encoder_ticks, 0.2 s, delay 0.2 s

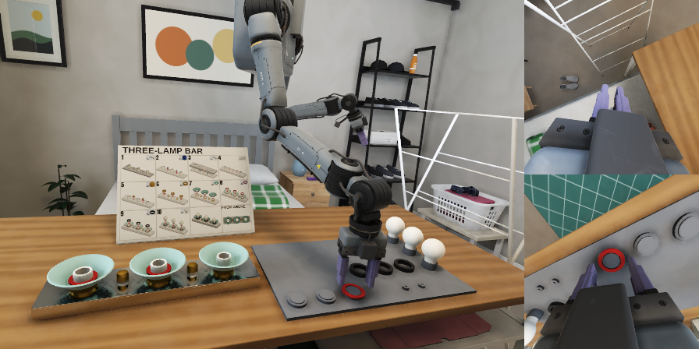R joints 11 9 40 63 1 -77 33, 385 -543 49, 0 0 -100, -97 -25 0, 58. L joints -14 10 1 124 -5 -82 4, 438 301 271, 48 13 -87, -4 -98 -17, 14. Torso joints 779. Base. Camera 292 -1194 446, -22 94 -26, 97 24 8
2170,2146,2507,2768,2062,1173,2424,58,1889,2158,2064,3460,1989,1116,2091,14,779,0,0,2048

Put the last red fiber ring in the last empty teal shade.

2183,2156,2505,2713,2062,1212,2424,64,1889,2157,2064,3460,1989,1116,2091,14,779,0,0,2048
